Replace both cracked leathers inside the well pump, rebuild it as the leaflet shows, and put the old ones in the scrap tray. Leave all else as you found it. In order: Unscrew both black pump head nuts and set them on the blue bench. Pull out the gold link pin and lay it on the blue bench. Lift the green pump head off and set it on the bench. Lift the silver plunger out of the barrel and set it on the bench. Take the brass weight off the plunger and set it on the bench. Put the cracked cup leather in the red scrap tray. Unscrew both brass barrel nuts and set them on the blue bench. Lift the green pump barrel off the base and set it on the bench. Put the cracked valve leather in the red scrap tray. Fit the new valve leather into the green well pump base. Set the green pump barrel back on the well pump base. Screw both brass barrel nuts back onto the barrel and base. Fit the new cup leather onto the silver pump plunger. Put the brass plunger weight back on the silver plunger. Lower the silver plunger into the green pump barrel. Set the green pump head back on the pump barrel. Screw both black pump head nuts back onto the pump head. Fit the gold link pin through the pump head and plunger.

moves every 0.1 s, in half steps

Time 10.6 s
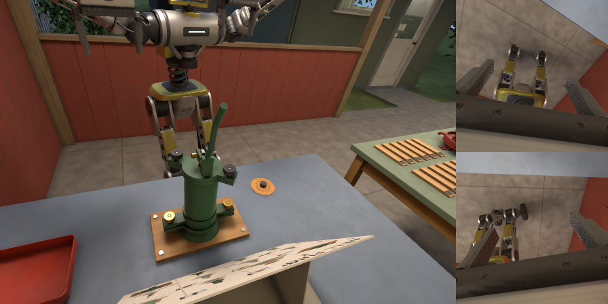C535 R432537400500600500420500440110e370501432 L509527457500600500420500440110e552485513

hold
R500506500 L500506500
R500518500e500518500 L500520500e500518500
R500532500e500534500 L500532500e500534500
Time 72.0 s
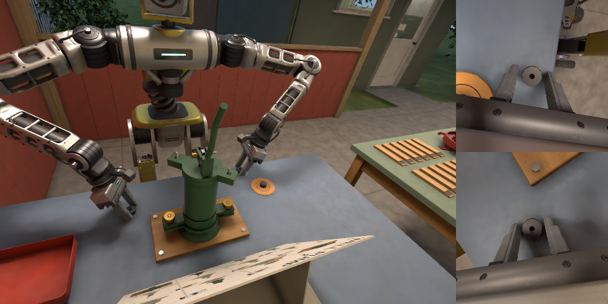C535 R443637359537593501504500400040e357559371 L525637416464593489471500596040e581551474

hold
hold
R500496500 L500498500
R496486500 L504488500
R491470500 L509476500
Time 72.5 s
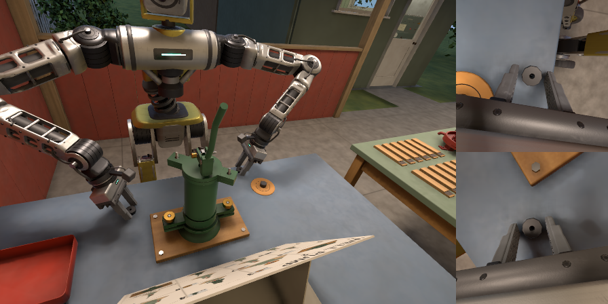C535 R443636359537593501504500400040e357558372 L526637416464593489471500596040e581550474

R495442503496498502500 L510460497
R503416505494496505488e492462497 L508448494499498498500
R522396511489492510500e511462481 L498448483502486499500
R537386515487490514500e532470466 L489452470504472498506
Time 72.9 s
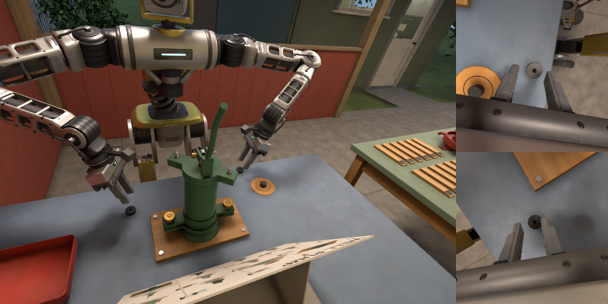C535 R444620360534594498507495400028e356552371 L527627415465593487467500594040e581547478

R548382516485488514500 L476444454504460498500
R552380514483488515500 L469430439504454498500
R557384507481486516500 L465420431504450498500
R565388500481486516500 L461416428504446498500
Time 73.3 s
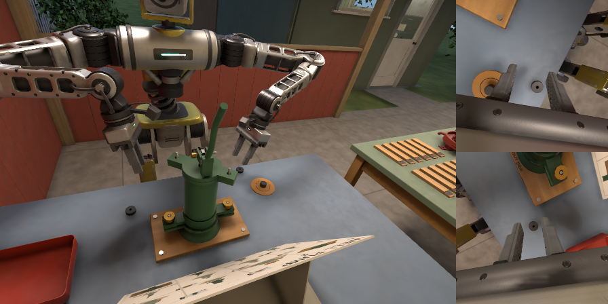C535 R455594363524596488517484403028e370544360 L521612403472594480439499579046e582546468

R576396490480486514500 L461416428504444498500
R584402480481488512500e614432469 L462414430502444499500e486462402
R590412470482488509500 L464414429502444499500e477450402
R594424463482488509500 L464416429504446498500
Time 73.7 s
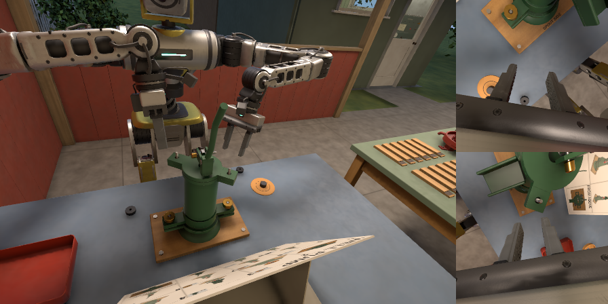C535 R472573359516596477528473408028e394531353 L513594387483595472412499548046e579538447

R585446464484490508500 L466426439504452500500
R568466465486492507500 L472438449503460501500
R543492474 L480456465502470499500
R522512482 L486472478502480499500
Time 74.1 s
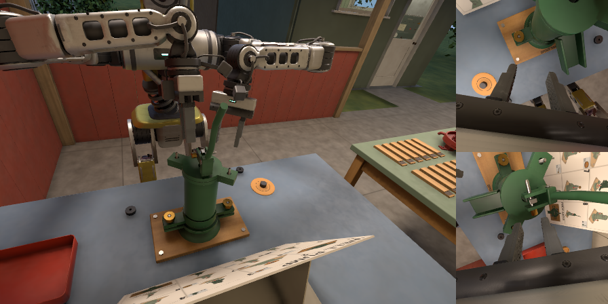C535 R487565352512594469535466413028e410525353 L507581376493596471402498520046e571530432

R506516490 L494486488500490500500
hold
hold
R500500500
